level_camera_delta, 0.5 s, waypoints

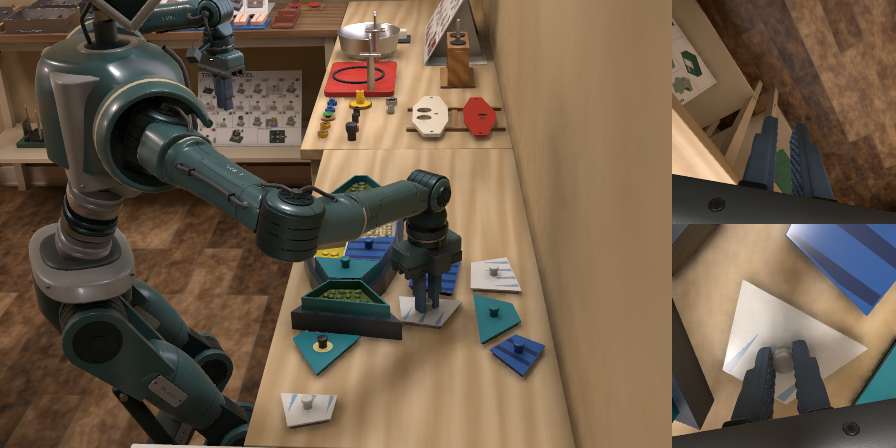R 119 823 1316, 0 100 0, 86 0 51, 16. L -276 665 1929, 0 100 1, -69 -1 72, 12. Base. Camera 847, -2 45 89, 100 4 0

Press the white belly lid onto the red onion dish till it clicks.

R485430518500484500484 B500500500
